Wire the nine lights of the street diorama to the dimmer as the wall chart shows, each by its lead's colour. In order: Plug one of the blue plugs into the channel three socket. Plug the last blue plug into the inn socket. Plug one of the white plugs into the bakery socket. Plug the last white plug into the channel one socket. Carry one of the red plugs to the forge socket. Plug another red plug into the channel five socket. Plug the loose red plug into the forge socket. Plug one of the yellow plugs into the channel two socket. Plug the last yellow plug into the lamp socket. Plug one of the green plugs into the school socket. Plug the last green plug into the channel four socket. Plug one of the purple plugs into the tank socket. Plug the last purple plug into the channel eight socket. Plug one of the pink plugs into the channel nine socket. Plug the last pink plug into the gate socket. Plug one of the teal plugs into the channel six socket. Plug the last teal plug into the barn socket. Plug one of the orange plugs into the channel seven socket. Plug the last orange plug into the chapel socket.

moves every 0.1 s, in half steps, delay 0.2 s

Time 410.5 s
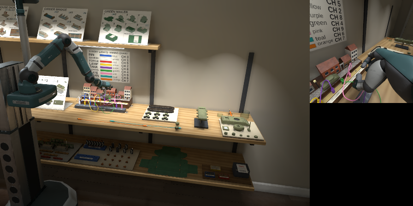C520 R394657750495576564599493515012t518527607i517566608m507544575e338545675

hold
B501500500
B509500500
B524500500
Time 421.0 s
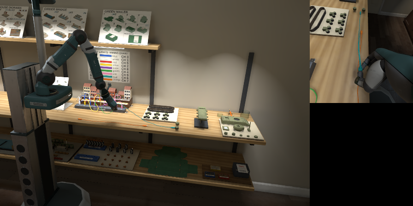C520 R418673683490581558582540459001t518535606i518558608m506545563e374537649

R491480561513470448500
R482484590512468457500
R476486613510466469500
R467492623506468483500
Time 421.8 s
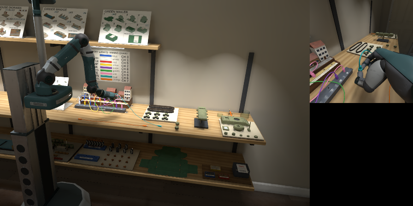C520 R409666721498573568600496507001t518535606i518558608m506545563e369545668

R436522614501476502500
R444548596501480502500
R455572574500484500500
R473582547500490500500
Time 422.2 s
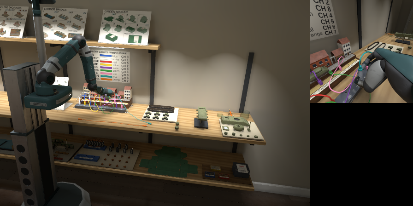C520 R398669742487573567597496523001t518535606i518558608m506545563e363551680

R486580526
R495566510
R499546503
R500524500t501509496i502491495
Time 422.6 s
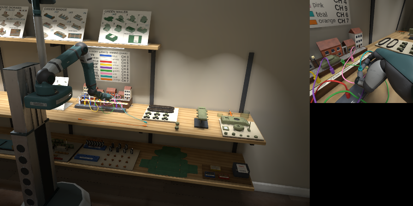C520 R393686750483573566596496529001t518535606i518558608m506545563e365566689

Rt500506498i501494497m500501499
Rt501504498i501495497
hold
R499498498
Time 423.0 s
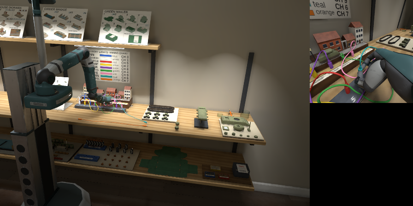C520 R393690751483573566596496529001t518535606i518558608m506545563e365569690

R499484498t500505498
R500466500500500500500
R499444498
R494428489497496497500
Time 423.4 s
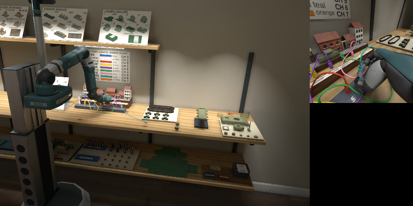C520 R393688750483573566596496529001t518535606i518557608m506546562e365566689

R483426459486488486500
R468436426474478476500i501494497
R459454407465470470500t500506497
R455470402462466467500t501507496i502492496
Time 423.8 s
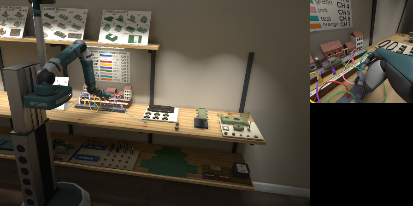C520 R390674744484579560593492535001t518535606i518558608m506546562e360549680

R456490410462462467500t501509496
R462506422462460467500i502491495
R471526438463458469500t501510495i501490494
R481544456464458471500t501509496i501491495
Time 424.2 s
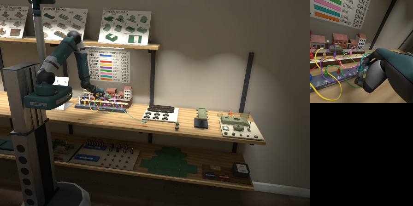C520 R382670723494594534578484560001t518535606i519558608m506546562e356539672

R490562474464456473500t501508496i501492495
R499576485466456472500t500505498i501495497
R507586489469458473500i501494497
R514588491470462477500t500506497
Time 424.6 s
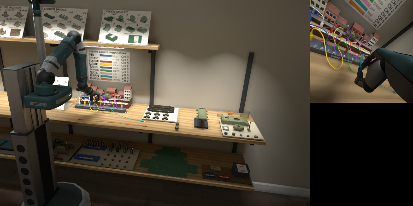C520 R379680714508599508551489585001t518535606i518558608m506546562e359545677

R524580489479476484500t501507496i502492496
R529568487488492492500t501508496i502491495
R527550488497502497500t501509495
R522532492t501511495i501490494
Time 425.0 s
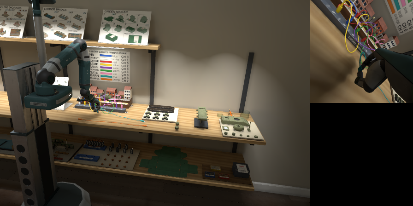C520 R384698711522597494530499595001t518535606i519557608m506546562e366560684

R511516496500504500500t501509496i501491495
Rt501506497i501494496
R501500497t501505497i501495497
hold
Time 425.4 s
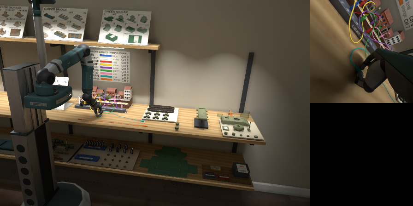C520 R387704710523597492532500595001t517535607i518557608m506546562e369564685

Ri501496498
Rt500502499i500498499
Rt500499500i500501500
Rt500497500i500503500
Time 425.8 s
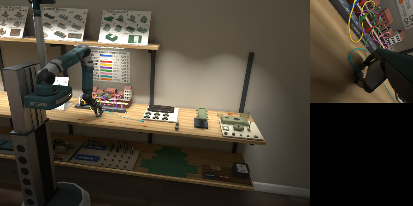C520 R387704710523597492532500595001t518535607i519557608m506546562e369564684

Rt500495501i500505500
Rt500493501i499508500m500499503
Rt500495501m500499506
Rt500497499m500500507
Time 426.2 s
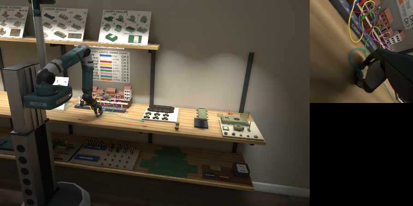C520 R387704710523597492532500595008t518531607i518562608m506545563e369564684

Rm500500506
R500492500m500500505
R500480500m500499504
R500468494m500499504
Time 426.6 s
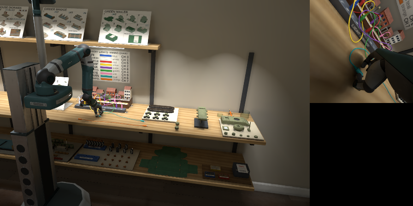C520 R387703710523597492532500595012t518528606i518566608m506545571e369563684

R503460484500502500500
R507472472500506500500
R509492462500508500500
R508504469500506500500
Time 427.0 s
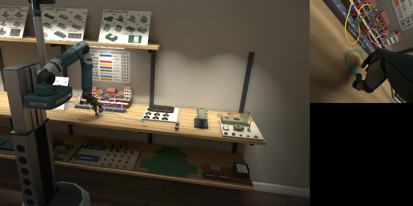C520 R388697707523597492534500594012t518528606i518566608m506544574e368557680

hold
R500502496
hold
hold
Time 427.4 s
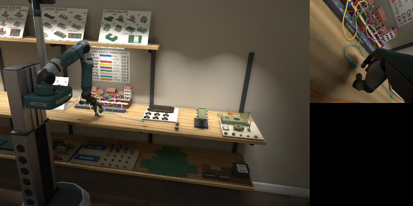C520 R389697703523597491537500593012t518528606i518566608m506544574e370557679

hold
R502482499499496496500
R503466501497492493500
R502474499497490493500
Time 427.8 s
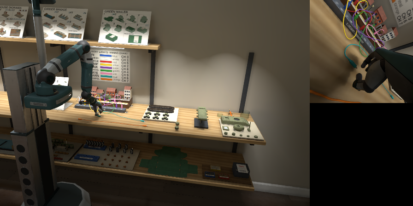C520 R389696703524597491536500593012t518528606i518566608m506544574e370556679

R502496499497490493500
R503518501498492494500
R501530502
R500522500
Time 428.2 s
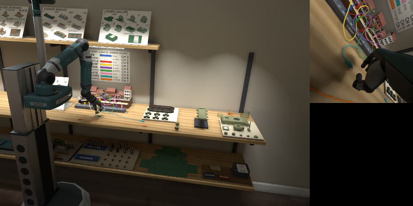C520 R390695703530595491529500596012t518528606i518566608m506544574e369555678

hold
hold
R500500500
hold
R496504506500494496500
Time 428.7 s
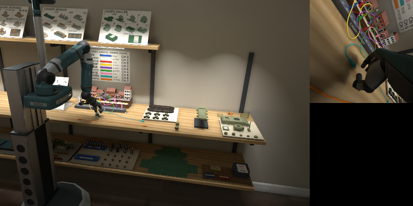C520 R390697703530595491529500596012t518528606i518566608m506544574e370558680

R492506514498486490500
R491510521497478486500
R488514524496476482500
R486524520498478484500
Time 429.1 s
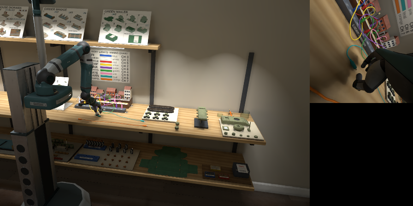C520 R389698705536593493520500598012t518528606i518566608m506544574e369560682

R489532515498482488500t500504500i500497500
R493532511499490492500t500502499i500498499m500500499
R498524505500496496500t500504500i500496500m499500500
R498514501500494494500t500501500i500499500m500500499
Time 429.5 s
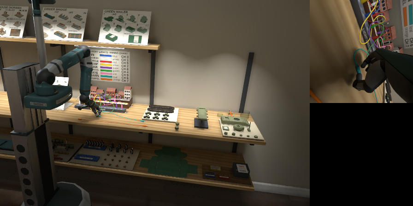C520 R387705709546589497507500600008t518530606i518564607m506544574e369567687

R497504499500488487500t500502499i501497499m500500498
R497504497499482479500t501504498i501495498m501500497
R499504498498478473500m500500497
R499504498500476470500t500504499m500500497
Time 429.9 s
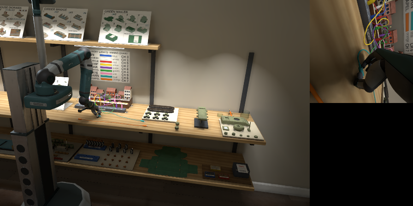C520 R387705710554584501499500600005t518532605i518561606m506543572e369571689

R499502498500478470500i500497500m500500497
R499502498499482475500t500503500m500500497
R499502498499486479500i500497500m500500497
R499502498500492487500m500500497
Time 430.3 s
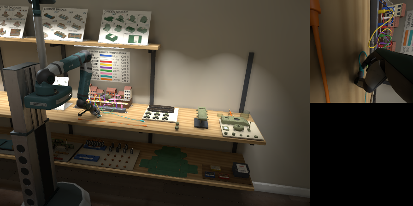C520 R388705710569572510483502599001t518535605i519559606m506543568e369577691

Rt500501500i500498500m500500497
Ri500499500m500501498
Ri500498500m500501500
Rt501503499i501496499m500501500
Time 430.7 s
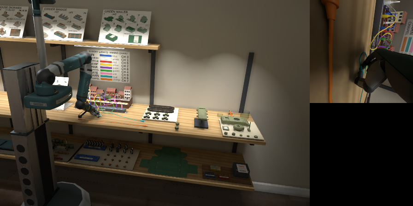C520 R388705710572568513480503598001t518535605i518559606m506544565e369579691

R501504497499498498500t501504499m500500499
R501504497502494489500i501495499m500500498
R501504497504490482500
R501504497503492484500m500501499
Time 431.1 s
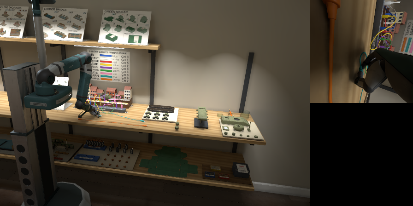C520 R388704710575564516477503597001t518535605i519559606m506544564e369580692

Rt501505498
R502504499
hold
Rt501507497i501494498
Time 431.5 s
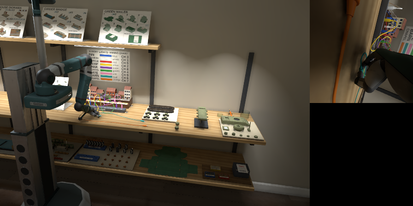C520 R388704710578560518475503597002t518535605i519558607m506545563e369583692

Rt502512494i502489495m500499501
R502502499t502517490i503485491
R501488497
R502472499501502502500t502518490i503484491m500500499
R508448510504504505500t502516491i503485492m500501499
